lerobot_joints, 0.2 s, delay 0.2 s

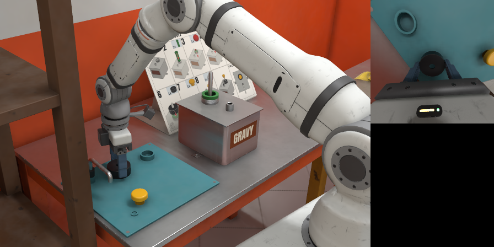R joints -5 63 76 0 41 -70, 702 58 788, 0 0 -100, -97 26 0, 61. Torso joints 548. Base. Camera -231 582 1480, 69 -55 -47, -62 -78 1
{"j1.pos": -5.2, "j2.pos": 62.8, "j3.pos": 76.4, "j4.pos": 0.2, "j5.pos": 40.6, "j6.pos": -69.8, "grip.pos": 55, "t1.pos": 547.7, "forward.pos": 0.0, "left.pos": 0.0, "turn_left.pos": 0.0}

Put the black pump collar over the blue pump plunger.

{"j1.pos": -3.7, "j2.pos": 57.3, "j3.pos": 78.7, "j4.pos": 0.3, "j5.pos": 43.8, "j6.pos": -77.2, "grip.pos": 48, "t1.pos": 547.8, "forward.pos": 0.0, "left.pos": 0.0, "turn_left.pos": 0.0}
